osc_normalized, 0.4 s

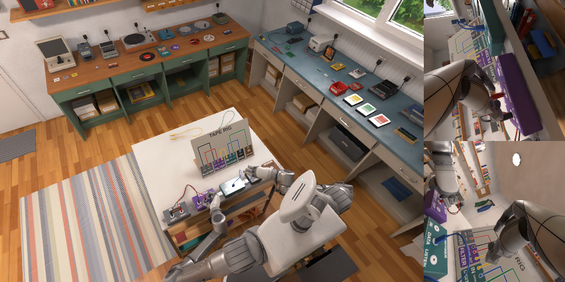R 483 -82 183, 73 33 -60, 18 76 63, 15, tips 16 29 123, 18 72 123, 7 47 80, -11 44 71. L 501 193 60, 77 43 -48, -50 86 -2, 11, tips 16 -31 122, 18 -70 124, 7 -47 79, -11 -43 71. Base. Camera -57 403 1408, 55 -26 -79, -45 -89 -2

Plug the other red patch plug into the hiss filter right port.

[0.000, 0.000, 0.000, 0.000, 0.000, 0.000, 0.72, 0.000, 0.000, 0.000, 0.000, 0.000, 0.000, 0.000, 0.000, 0.000, 0.000, 0.000, 0.000, 0.007, 0.005, 0.086, 0.005, 0.041, -0.015, 0.78, 0.000, 0.000, 0.000, 0.000, 0.000, 0.000, 0.002, 0.003, 0.007, 0.000, 0.000, 0.000, 0.000, 0.000, 0.000]
